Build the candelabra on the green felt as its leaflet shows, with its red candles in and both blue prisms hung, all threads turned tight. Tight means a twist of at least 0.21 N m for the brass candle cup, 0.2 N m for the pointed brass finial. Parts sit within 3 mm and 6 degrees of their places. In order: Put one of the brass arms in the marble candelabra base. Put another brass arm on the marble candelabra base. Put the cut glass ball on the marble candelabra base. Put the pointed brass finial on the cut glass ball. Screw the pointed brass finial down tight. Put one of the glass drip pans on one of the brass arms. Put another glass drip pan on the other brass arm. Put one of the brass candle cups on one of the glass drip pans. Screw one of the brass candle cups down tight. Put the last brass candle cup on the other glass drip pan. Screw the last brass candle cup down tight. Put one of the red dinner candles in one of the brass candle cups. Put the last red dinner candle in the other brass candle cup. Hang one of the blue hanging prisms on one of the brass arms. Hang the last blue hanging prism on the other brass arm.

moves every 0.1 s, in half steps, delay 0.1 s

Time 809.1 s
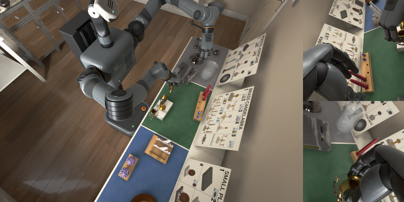C563 R529701384498600498599502515021t516527623i525565624m506565624r487542557e469613306 L572667417505600502494498600039t517481624i526426625m506425625r487460566e511625503

R501498503497600497500e551492585
R501498503497600497500
R501498503497602497500
R501498503496602498500e539514577
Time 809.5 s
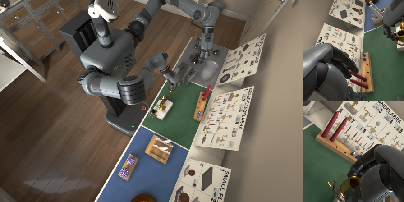C563 R529701384499600498583500443021t516527623i525565624m506565624r487542557e479613322 L572667417505600502494498600039t517481624i526426625m506425625r487460566e511625503

R501500503498600499500
R499500502498580499500
R498498504498542499500
hold
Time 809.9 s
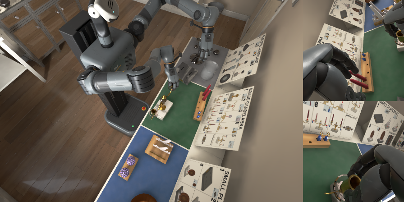C563 R530701383499600497527498404021t516527623i525565624m506565624r487542557e486617336 L573667417505600502494498600039t517481624i526426625m506425625r487460566e511625503

R497498501
hold
R499498502501498503500t503510498i500495499m500495499r500501499
R499500502501486503500t501504500i500498500m500498500r500500499
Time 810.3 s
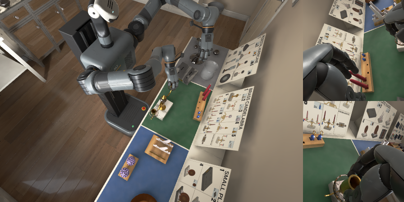C563 R529701384499600497521497402021t516527623i525565624m506565624r487542557e486617337 L572667417505600502494498600039t517481624i526426625m506425625r487460566e511625503

R499500502502466501500t500499500i500501500m500501500r500499500e491486485
R500498500502436501500r500499501
R500498500501412503500t499498499i500501499m500502499
R497500501500400504500t499498500i500502500m500502500e465482430
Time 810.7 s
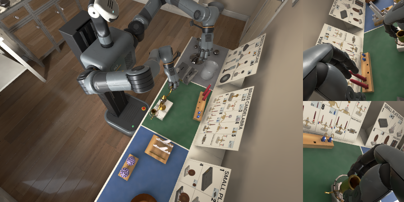C563 R530701384499600498547498412024t517526624i525567625m506567625r487542557e484615332 L572667417505600502494498600039t517481624i526426625m506425625r487460566e511625503

R498500499500398504500t499497500i500503500m500503500
R498500499501398503500t500498500e452496414
R496502498503396503500m500502500r500499503
R496500498503396503500t501500500i500501500r500499505e444506422
